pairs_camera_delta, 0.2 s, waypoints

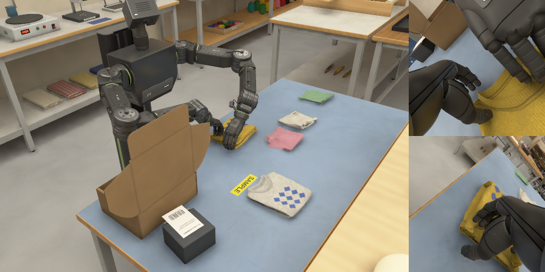R 31 -2 1576, 4 84 55, 64 -44 63, 43, tips 13 11 104, 18 67 106, 3 67 105, -11 68 102, -23 69 92. L 113 32 1518, 4 83 55, 65 -44 62, 43, tips 13 -11 104, 18 -67 106, 4 -67 105, -11 -68 102, -23 -70 92. Base. Camera 882, -4 -84 -55

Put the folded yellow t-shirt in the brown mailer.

R: position x=+1 y=+0 z=+1 rotation rx=-0.4 ry=+0.0 rz=+0.8 grip=+1 thumb thumb_x=+0 thumb_y=+0 thumb_z=+0 index index_x=+0 index_y=+0 index_z=+0 middle middle_x=+0 middle_y=+0 middle_z=+0 ring ring_x=+0 ring_y=+0 ring_z=+0 little little_x=+0 little_y=+0 little_z=+0 | L: position x=+2 y=+2 z=+1 rotation rx=-0.6 ry=-0.4 rz=+0.0 grip=+1 thumb thumb_x=+0 thumb_y=+0 thumb_z=+0 index index_x=+0 index_y=+0 index_z=+0 middle middle_x=+0 middle_y=+0 middle_z=+0 ring ring_x=+0 ring_y=+0 ring_z=+0 little little_x=+0 little_y=+0 little_z=+0 | base forward=-1 left=-1 turn_left=+0.0
